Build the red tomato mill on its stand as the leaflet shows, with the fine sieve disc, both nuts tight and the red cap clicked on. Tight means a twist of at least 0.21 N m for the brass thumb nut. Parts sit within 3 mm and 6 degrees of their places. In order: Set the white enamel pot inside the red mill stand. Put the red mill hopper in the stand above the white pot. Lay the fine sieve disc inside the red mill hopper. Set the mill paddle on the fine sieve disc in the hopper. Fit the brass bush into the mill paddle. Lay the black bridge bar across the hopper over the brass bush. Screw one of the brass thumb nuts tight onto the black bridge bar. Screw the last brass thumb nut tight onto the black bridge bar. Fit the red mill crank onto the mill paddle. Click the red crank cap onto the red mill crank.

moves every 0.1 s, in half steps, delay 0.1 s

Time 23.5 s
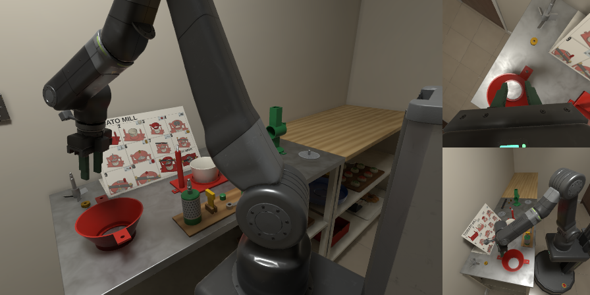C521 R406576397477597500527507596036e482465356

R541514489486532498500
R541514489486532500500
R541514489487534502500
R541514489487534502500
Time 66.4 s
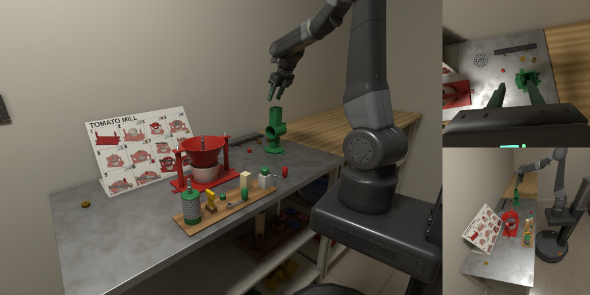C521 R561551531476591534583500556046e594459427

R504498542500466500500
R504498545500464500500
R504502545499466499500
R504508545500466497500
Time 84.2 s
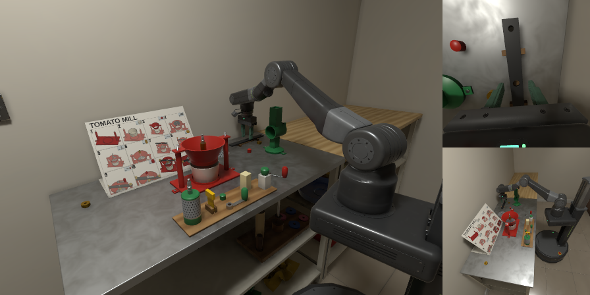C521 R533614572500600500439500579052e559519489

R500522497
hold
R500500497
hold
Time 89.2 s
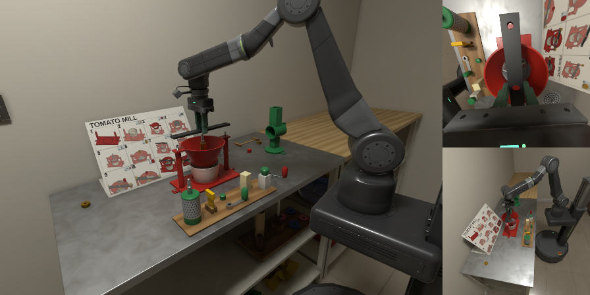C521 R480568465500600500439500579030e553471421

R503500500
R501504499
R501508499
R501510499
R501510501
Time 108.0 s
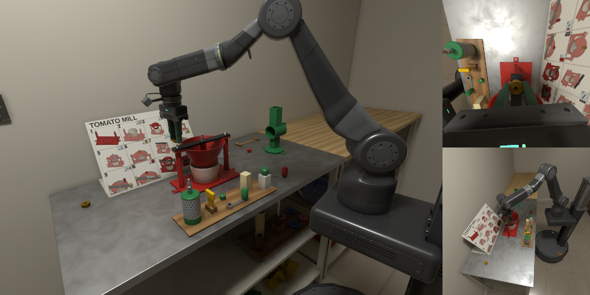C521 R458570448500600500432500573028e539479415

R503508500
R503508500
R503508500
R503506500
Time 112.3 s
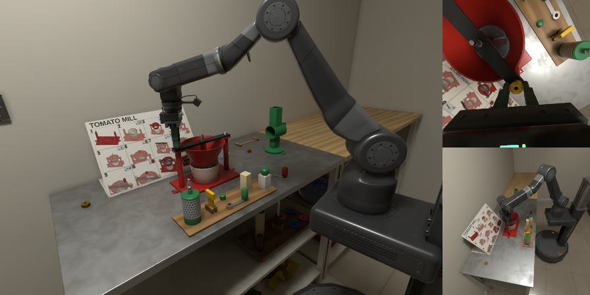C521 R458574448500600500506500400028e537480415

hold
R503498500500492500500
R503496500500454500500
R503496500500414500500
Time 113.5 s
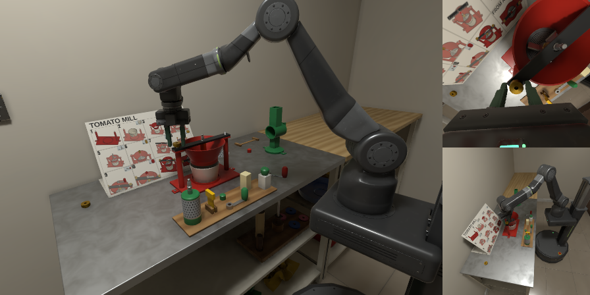C521 R457574448500600500600499506038e537480415

R504498501500392500500
R504498501500392500500
R503498500500392500500
R503498500500394500500
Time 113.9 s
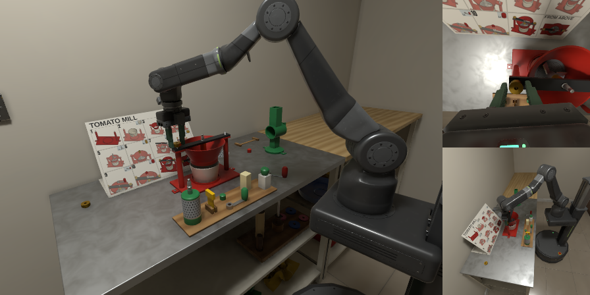C521 R458574448500600500563500578038e537480415

R503498500500394500500
R503498500500392500500
R503498500501392501500
R503498500501392501500
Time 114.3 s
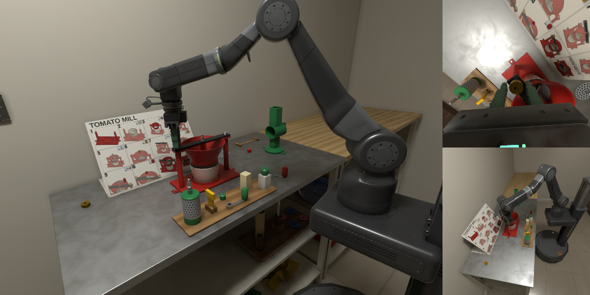C521 R458574448500600500486500599038e537480415

R503498500500392500500
R503498500500392500500
R503498500500394500500
R503498500500394500500
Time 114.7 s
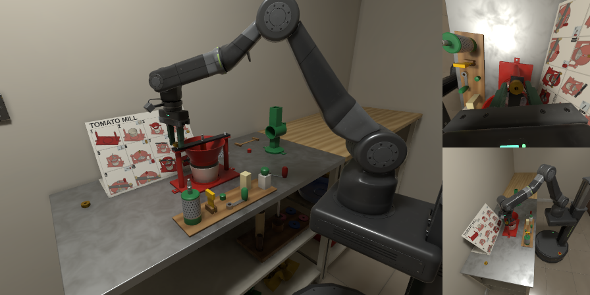C521 R458574448500600500418500557038e538480415

R503498500500392500500
R503498500501392501500
R503498500501392501500
R503498500500392500500
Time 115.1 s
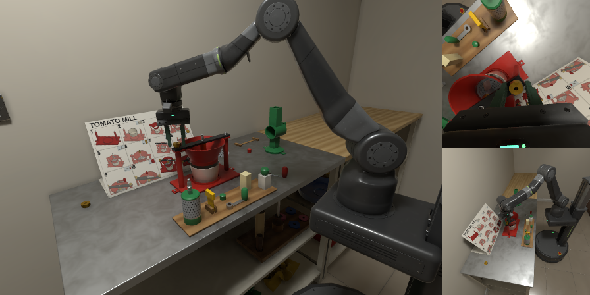C521 R458574448500600500402500479038e537480415

R503498500500392500500
R504498501500400500500
R503498500500438500500
hold
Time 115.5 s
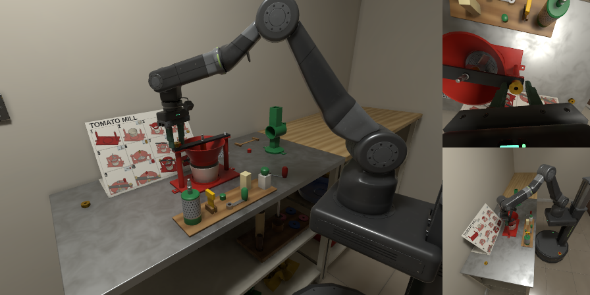C521 R458574448500600500447500415038e537480415

hold
hold
R504498501501500501462
hold
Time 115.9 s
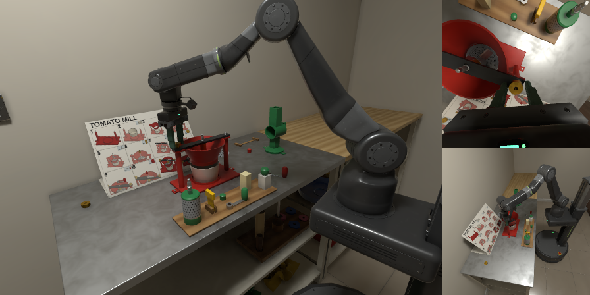C521 R457575448500600500455500411038e537481415

R503498500500500500500
hold
hold
hold
R503498500500524500500
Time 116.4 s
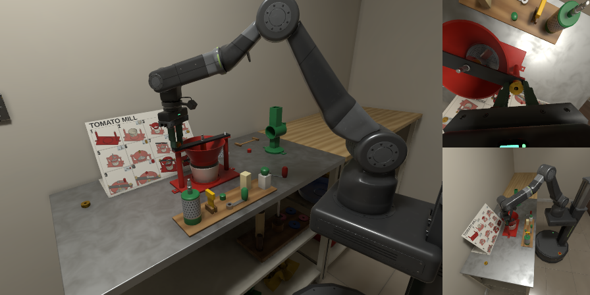C521 R458574448500600500455500411028e537480415

R503498500500568500500
R503498500499598501500
R503498500499606501500
R503498500499608501500
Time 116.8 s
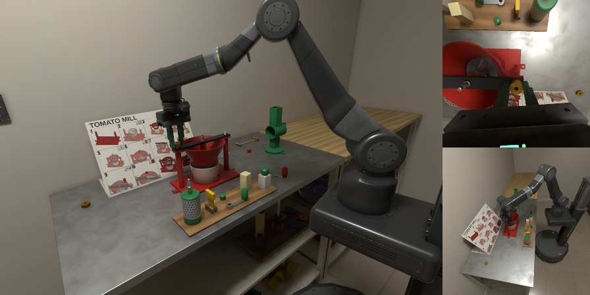C521 R458574448500600500421500438028e537480415

R503498500499608501500
R503498500499608501500
R503498500499608501500
R503498500499608501500
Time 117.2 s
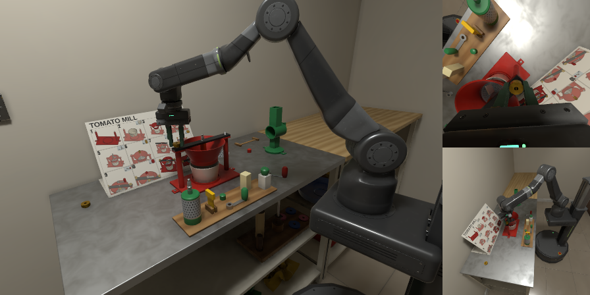C521 R458575448500600500401500516028e537480415

R503498500500608500500
R503498500500608500500
R503498500500608503500
R503498500500608500500
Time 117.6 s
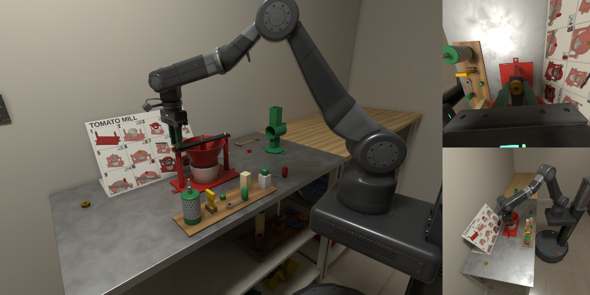C521 R457575448500600500445500583028e537480415

R503498500500608500500
R503498500500608500500
R503498500500608500500
R503498500500608500500
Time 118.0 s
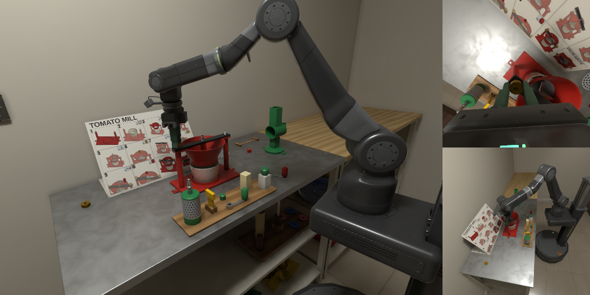C521 R457575448500600500524500597028e537480415

R503498500499606501500
R503498500499606501500
R503498500500608500500
R503498500500608500500
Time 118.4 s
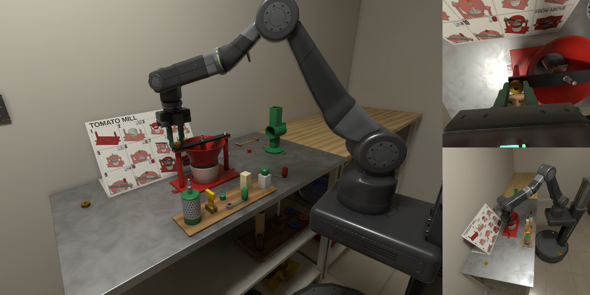C521 R458575448500600500587500549028e537480415

R503498500499608501500
R503498500500608500500
R503498500500608500500
R503498500500608503500
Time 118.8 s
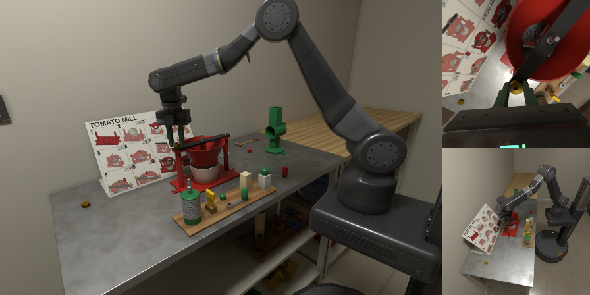C521 R458575448501600500595499470028e537481415

R503498500501608501500
R503498500500608500500
R503498500499608501500
R503498500501584501500
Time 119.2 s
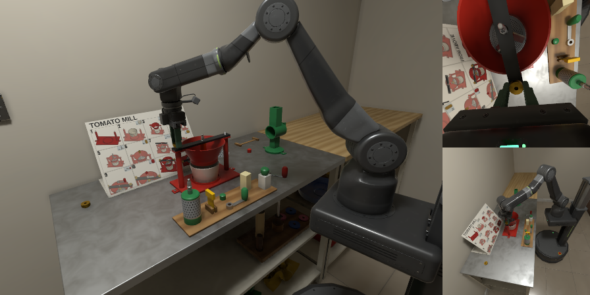C521 R458575448501600500542499409028e537481415

R503498500500540500500
hold
hold
R503498500500500500510
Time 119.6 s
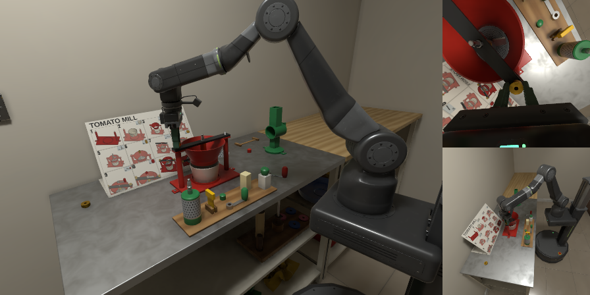C521 R458575448501600500505500400028e537481416

hold
hold
hold
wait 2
R503498500500492500500
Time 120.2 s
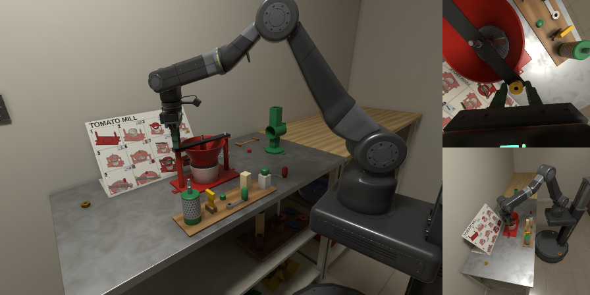C521 R458575448501600500505500400038e537481415

R503498500501454501500
R503498500501414501500
R503498500500396500500
R503498500500392500500
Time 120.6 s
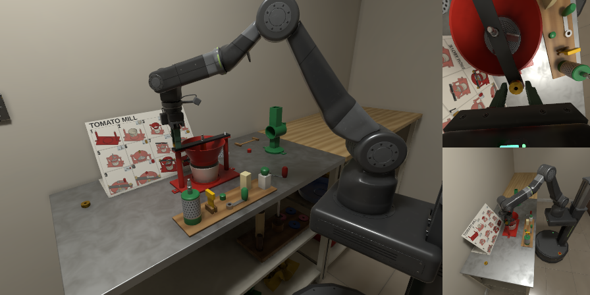C521 R458575448500600501548500412038e537480415

R503500500500392500500
R503498500500392500500
R501498501500392500500
R501498501500392500500
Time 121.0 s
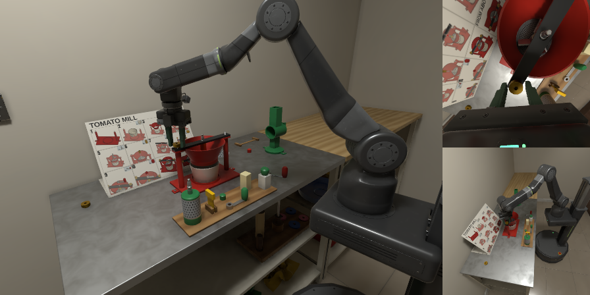C521 R458575448500600500597500476038e537480415

R503498500500394500500
R503498500500394500500
R503498500500392500500
R503498500501392499500
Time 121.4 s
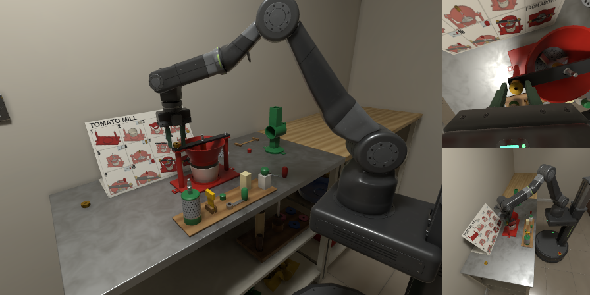C521 R457575448500600500584500554038e537480415

R503498500500392500500
R503498500500392500500
R504498501501392501500
R504498498501392501500
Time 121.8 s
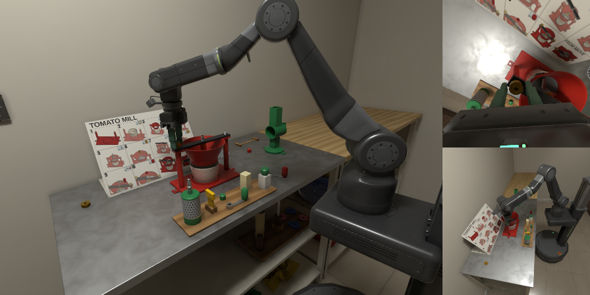C521 R457575448500600500517500599038e537480416

R503498500500394500500
R503498500501394499500
R503498500500392500500
R503498500500392500500
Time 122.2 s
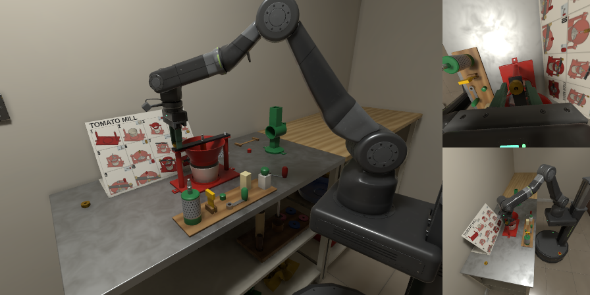C521 R458575448500600500440500580038e537480415

R503498500500392500500
R503498500500392500500
R503498500501392501500
R503498500501394501500
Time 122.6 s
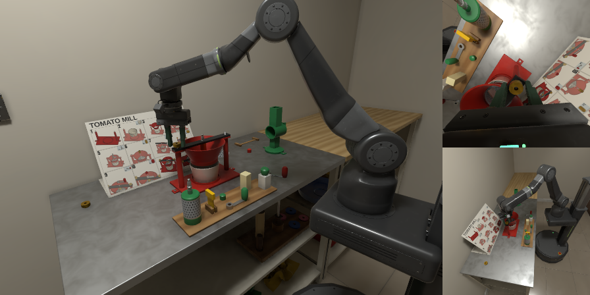C521 R457575448500600499400500510038e537481416

R503498500500394500500
R503498500500392500500
R503498500500392500500
R503498500500400500500
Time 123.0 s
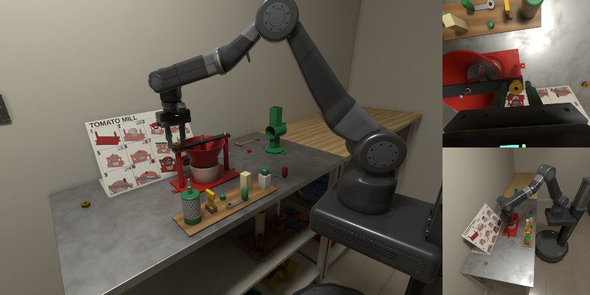C521 R458575448500600500425500434038e537481416

R503498500500438500500
hold
hold
R504498501501500501500
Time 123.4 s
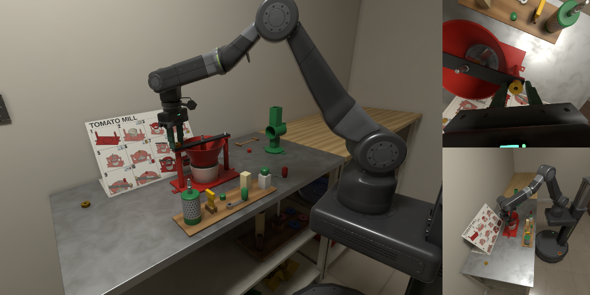C521 R457575448501600500455500411038e537481415

hold
R503498500
R501498499500500500462
hold
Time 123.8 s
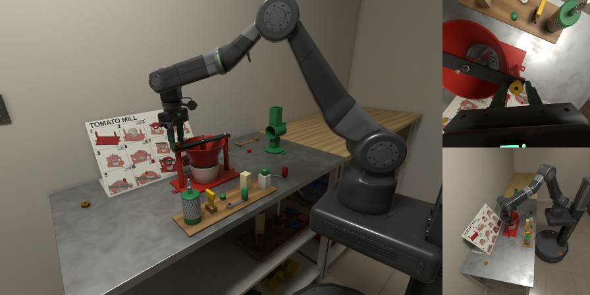C521 R458575448500600500455500411038e537480415

R503498500
R503498500
R503498500499508501500
R503498500499546501500
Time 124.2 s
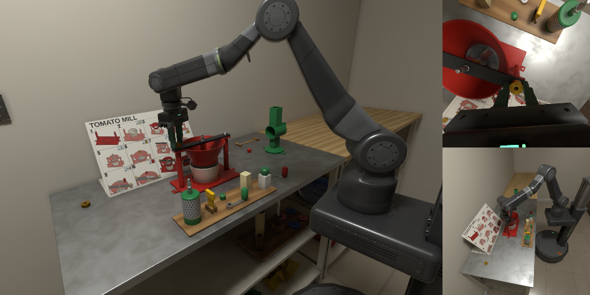C521 R458575448500600500454500411028e537480415

R503498500500586500500
R503498500499604501500
R503498500499608501500
R503498500499608501500
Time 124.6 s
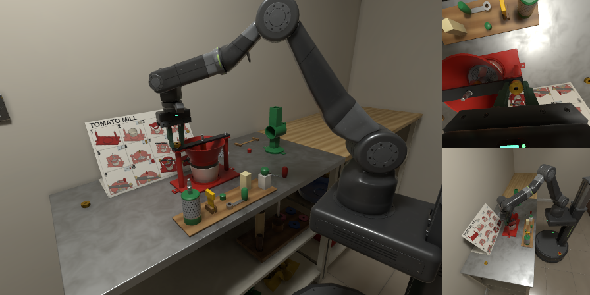C521 R458575448500600500410500456028e537480415

R503498500499606501500
R503498500499608501500
R503498500499608501500
R503498500499608501500
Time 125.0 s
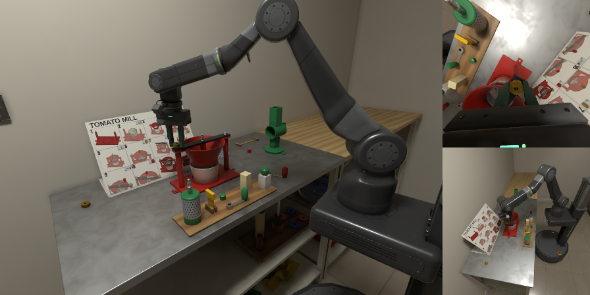C521 R458575448500600500407500536028e537480415

R503498500499608501500
R503498500499608501500
R503498500500608500500
R503498500500608500500
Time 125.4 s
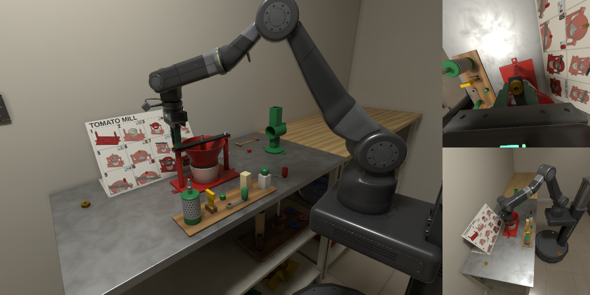C521 R458575448500600500463500593028e537480415

R503498500500606500500
R503498500500606500500
R503498500501608501500
R503498500500608500500
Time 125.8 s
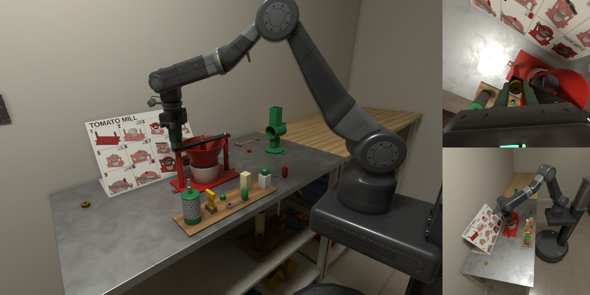C521 R458575448500600500543500590028e537481415

R503498500499608501500
R503498500501608501500
R503498500500608500500
R503498500499608501500
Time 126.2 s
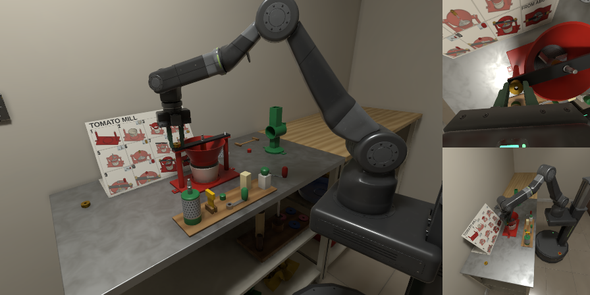C521 R458575448500600500595499530028e537481415

R503498500499608501500
R503498500499606501500
R503498500499606501500
R503498500501608501500
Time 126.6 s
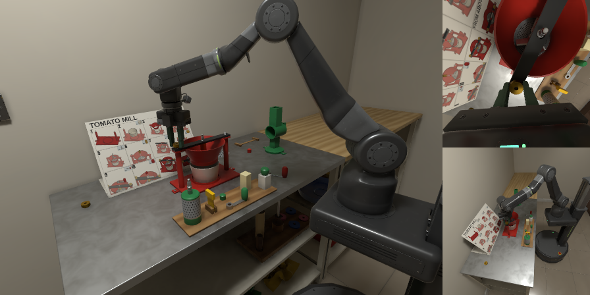C521 R458575448501600500587499451028e537481415

R503498500501608501500
R503498500499608501500
R503498500499600501500
R503498500501562501500
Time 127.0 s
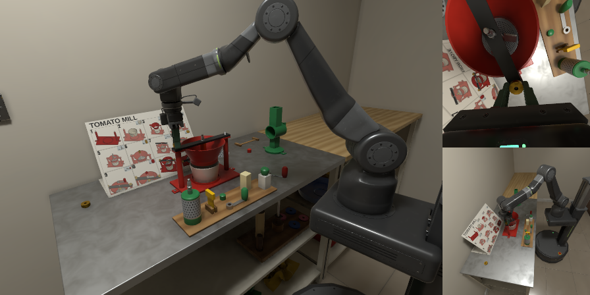C521 R458575448501600500524500403028e537481416

R503498500500522500500
hold
hold
R503498500500500500510
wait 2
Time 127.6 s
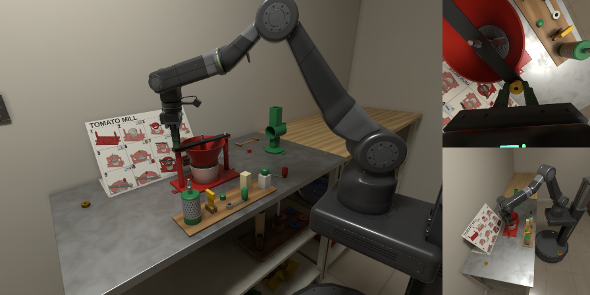C521 R458575448501600500506500400028e537481416

hold
R503498500500492500500
R503498500500454500500
R503498500500414500500
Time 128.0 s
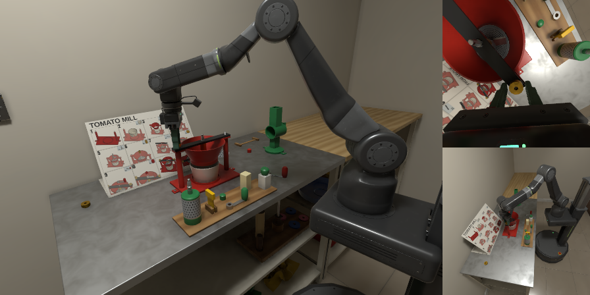C521 R458575448501600500508500400038e537481416

R503498500501396501500
R503498500501392501500
R503498500500392500500
R503498500500392500500
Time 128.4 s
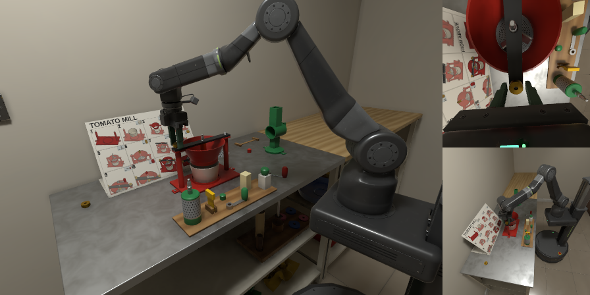C521 R458575448500600500572500431038e537480415

R503498500500392500500
R503498500500392500500
R501498501500394500500
R501498501500394500500
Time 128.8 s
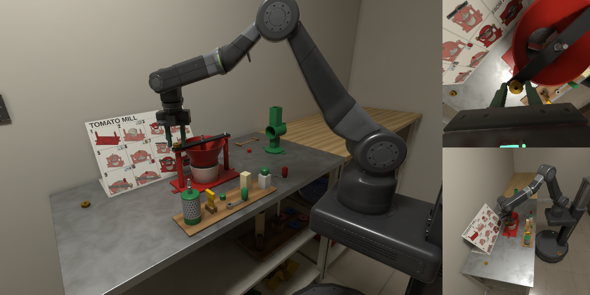C521 R458575447500600500600500507038e537480415

R503498500500392500500
R503498500500392500500
R503498500500392500500
R503498500501392501500
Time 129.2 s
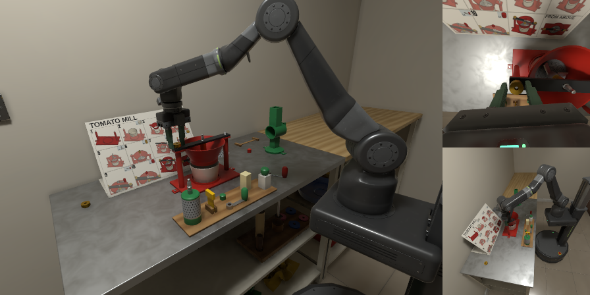C521 R457575448500600500563500577038e537481416

R504498501501392501500
R503498500501394499500
R503498500501394499500
R503498500500392500500
